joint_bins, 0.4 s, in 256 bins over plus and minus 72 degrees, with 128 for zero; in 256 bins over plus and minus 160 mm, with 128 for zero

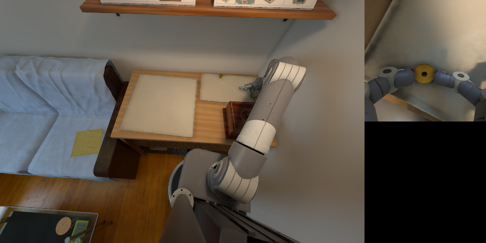R joints 15 63 -8 60 -9 67 -84, 739 -224 11, 1 1 -100, 74 67 1, 24, tips 0 -26 158, 30 113 167, 0 21 160, -30 113 166. Torso joints 700. Base. Camera 1 172 789, 44 11 -89, 24 -97 0

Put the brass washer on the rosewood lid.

128 126 128 129 127 129 128 16 128 129 128 128 127 130 128 124 127 128 125 130 128 128 128 128
